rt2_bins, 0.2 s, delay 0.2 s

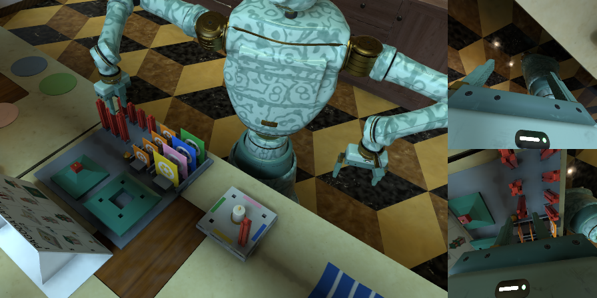R 284 -519 184, 0 0 -100, -91 41 0, 40. L 348 296 148, -1 -1 -100, 0 -100 1, 110. Base. Camera 1108 12 1009, -66 -12 -74, -23 97 5

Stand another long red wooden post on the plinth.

0 128 128 114 128 128 128 163 128 128 128 128 128 128 0 128 128 128
